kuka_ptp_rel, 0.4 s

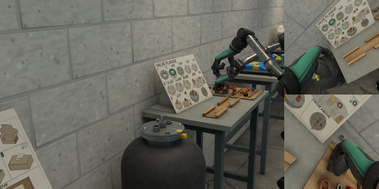R joints 103 20 -119 80 -114 39 -120, 611 -13 -1, 0 0 -100, 95 33 0, 6, tips 17 31 107, 18 60 108, 7 44 74, -10 40 66, -22 39 59. L joints 135 114 -96 137 81 -90 31, 339 399 231, 0 -1 -100, -99 -17 1, 44, tips 15 -17 125, 24 -76 125, 6 -77 125, -10 -40 66, -22 -39 60. Torso joints 252. Base. Camera -523 1806 567, 69 -68 -26, -70 -71 -3

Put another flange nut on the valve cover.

R: GRIP(0.0)
R: SET_thumb({thumb_x 0.9, thumb_y 4.1, thumb_z -1.9})
R: SET_index({index_x 1.1, index_y -6.1, index_z -2.8})
R: SET_middle({middle_x 0.1, middle_y 0.0, middle_z -3.4})
R: SET_ring({ring_x 0.1, ring_y 0.0, ring_z -2.3})
R: SET_little({little_x 0.9, little_y 1.2, little_z -3.4})
L: GRIP(44.1)
